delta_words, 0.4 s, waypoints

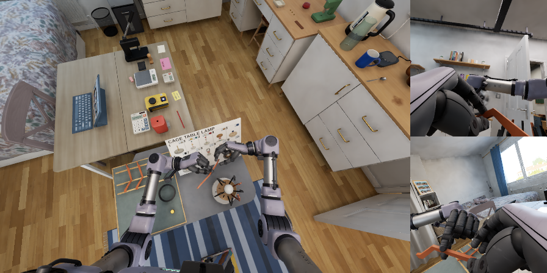R 66 705 155, -68 47 -57, -73 -29 62, 15, tips 15 32 124, 22 61 125, 5 61 125, -11 40 66, -27 38 60. L 23 696 107, 87 32 -38, -48 72 -50, 0, tips 15 -37 124, 21 -55 125, 5 -45 62, -12 -43 56, -28 -40 51. Base. Head 5 69. Camera 1006, 0 93 36, 100 0 0

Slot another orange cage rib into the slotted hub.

R left 9 down 11 near 7 tipnear 5 ccw 2 tipleft 1 open 1t500500500i500501500r500500500l500500499 L right 0t507472487i498527486m500500500r500500500l500501501 B500500500
